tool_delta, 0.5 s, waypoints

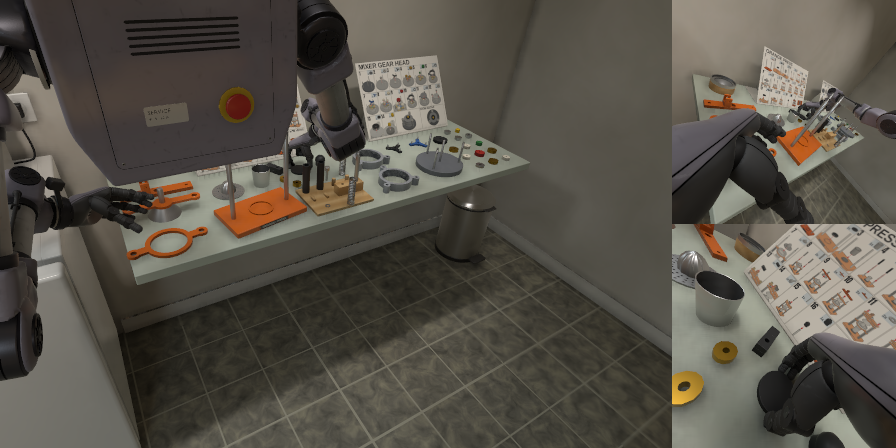R -86 684 1279, 0 100 0, -87 0 49, 54, tips 15 11 124, 23 80 126, 5 79 125, -11 40 62, -27 38 57. L -385 528 741, 89 44 14, 19 -6 -98, 96, tips 15 12 123, 26 -105 124, 5 -106 125, -16 -106 122, -40 -102 103. Base. Camera 1479, 3 58 81, 100 -6 0

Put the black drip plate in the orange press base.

R505500489500500500485t500509499i500496500m500496499r500501496l500501497 L500500500500500499500 B500500500
